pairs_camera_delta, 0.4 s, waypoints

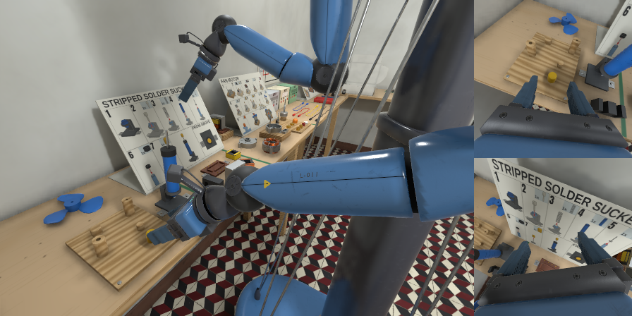R -167 -217 758, -59 69 41, -4 -54 84, 94. L -151 144 488, -75 42 50, 34 -41 85, 59. Base. Camera 413, 2 -90 -44

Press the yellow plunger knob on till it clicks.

R: position x=+0 y=+0 z=+0 | L: position x=-44 y=+22 z=+27 rotation rx=+0.0 ry=+0.0 rz=-0.1 grip=-12 | base forward=+0 left=+0 turn_left=+0.0
